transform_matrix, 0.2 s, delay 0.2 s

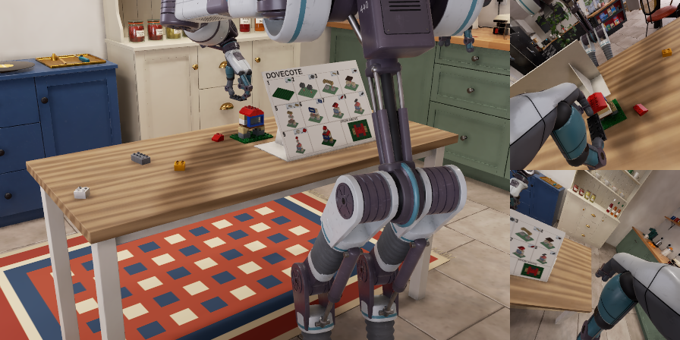R 406 -489 352, 0 0 -100, 100 0 0, 119, tips 21 -14 152, 30 130 154, 6 130 155. L 771 148 133, 1 1 -100, 91 42 1, 33, tips 23 -21 139, 24 -94 140, 9 -55 87. Base. Camera -1159 608 594, 90 -25 -35, -26 -97 0
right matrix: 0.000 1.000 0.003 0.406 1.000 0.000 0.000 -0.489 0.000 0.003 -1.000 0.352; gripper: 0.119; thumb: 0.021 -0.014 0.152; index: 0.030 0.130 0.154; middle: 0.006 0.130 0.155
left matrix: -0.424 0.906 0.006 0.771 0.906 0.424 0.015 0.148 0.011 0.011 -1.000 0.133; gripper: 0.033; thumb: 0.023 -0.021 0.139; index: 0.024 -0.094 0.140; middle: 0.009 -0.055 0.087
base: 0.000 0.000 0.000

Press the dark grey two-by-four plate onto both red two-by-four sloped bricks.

right matrix: 0.000 1.000 0.003 0.406 1.000 0.000 -0.001 -0.489 -0.001 0.003 -1.000 0.352
left matrix: -0.371 0.928 -0.014 0.690 0.928 0.371 0.029 0.124 0.032 -0.002 -0.999 0.153; gripper: 0.018; thumb: 0.024 -0.033 0.136; index: 0.025 -0.084 0.137; middle: 0.009 -0.055 0.084
